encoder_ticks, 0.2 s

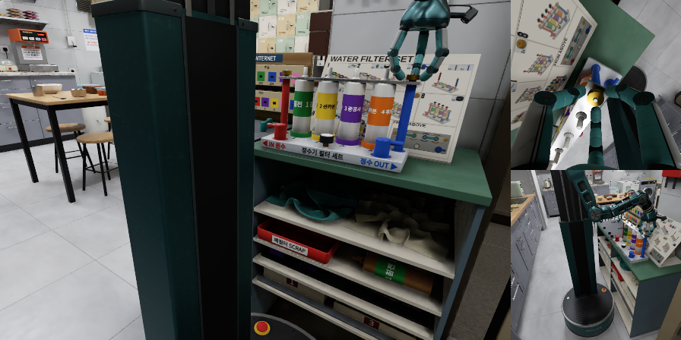R joints -78 14 100 8 -74 168, 155 432 975, 0 0 -100, 1 -100 0, 36, tips 0 -27 153, 23 13 153, -23 13 153. Torso joints 824. Base. Camera 241 -335 983, -53 78 -35, 82 57 2
1160,2202,3180,2143,1208,3961,36,0,-27,153,23,13,153,-23,13,153,824,0,0,2048

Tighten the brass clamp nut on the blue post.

1205,2227,3141,2331,1138,3673,36,0,-27,153,23,13,153,-23,13,153,824,0,0,2048
